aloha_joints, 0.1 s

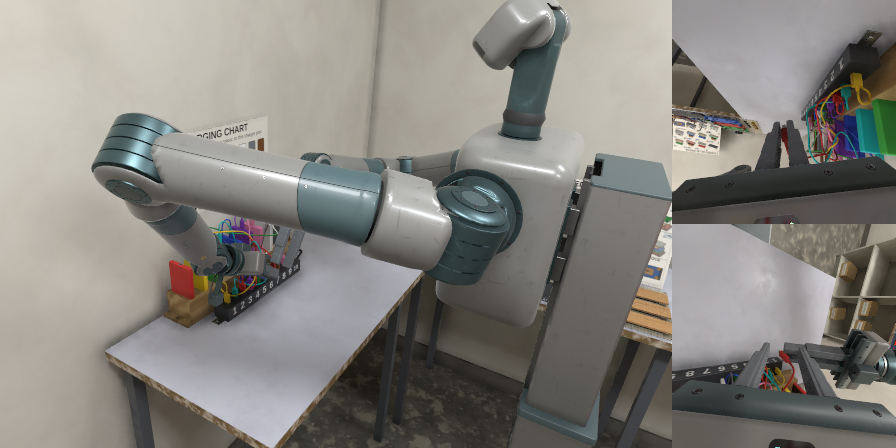R joints 62 35 -67 111 -97 71 -111, 548 -15 169, -1 56 -83, 0 83 56, 52. L joints 105 28 -146 106 -138 -20 53, 560 17 144, 1 -82 -57, 95 17 -24, 11. Torso joints 764. Base. Camera -48 805 733, 44 -80 -41, -86 -50 6
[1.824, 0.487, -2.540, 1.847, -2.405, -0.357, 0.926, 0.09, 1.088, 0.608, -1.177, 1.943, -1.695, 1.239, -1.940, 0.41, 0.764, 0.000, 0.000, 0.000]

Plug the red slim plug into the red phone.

[1.824, 0.487, -2.540, 1.847, -2.405, -0.357, 0.926, 0.00, 1.087, 0.587, -1.181, 1.886, -1.693, 1.233, -1.980, 0.41, 0.764, 0.000, 0.000, 0.000]
